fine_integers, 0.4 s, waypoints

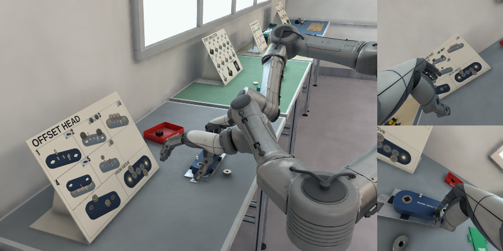R 633 -91 53, 2 0 -100, 93 -36 2, 9, tips 16 32 134, 18 69 136, 7 47 73, -11 43 65. L 644 229 158, 49 -1 -87, -87 1 -49, 84, tips 10 -1 134, 25 -101 135, 7 -101 136, -11 -102 131. Base. Camera 349 1083 654, 29 -88 -39, -95 -31 1
63280,-9082,5274,25789,17698,275,924,1557,3231,13399,1761,6866,13552,672,4685,7336,-1102,4323,6498,64417,22923,15806,-19188,19518,-5111,8414,1048,-82,13351,2480,-10132,13531,696,-10101,13558,-1133,-10152,13091,0,0,0

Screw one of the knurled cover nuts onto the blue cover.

63249,-9011,5289,28206,13136,90,0,1707,4929,12896,1963,5102,12962,676,4741,6843,-1104,4484,6101,64428,22969,15830,-19190,19523,-5120,8404,1063,-90,13354,2477,-10129,13533,695,-10099,13562,-1131,-10148,13089,-9,-8,-1
